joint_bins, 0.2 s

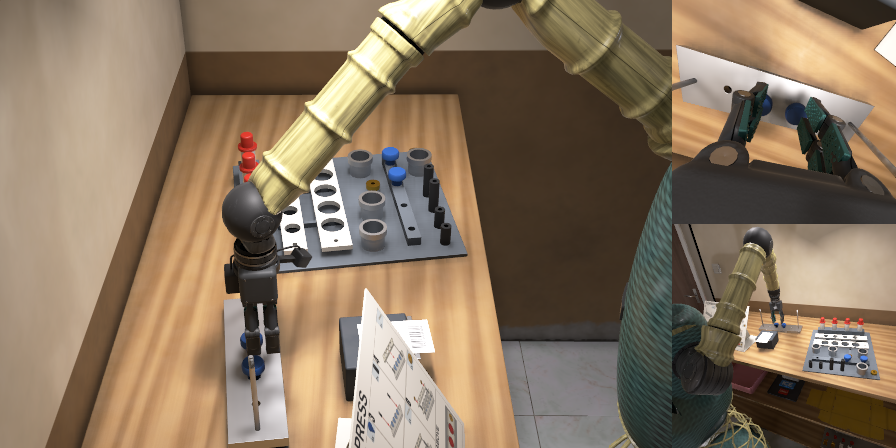R joints 134 -11 33 90 -22 -47 18, 723 161 91, 0 0 -100, -47 88 0, 51. Torso joints 589. Base. Camera 200 1129 1088, 31 -75 -59, -93 -37 -2

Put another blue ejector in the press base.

135 140 122 143 125 133 121 116 128 128 128 128
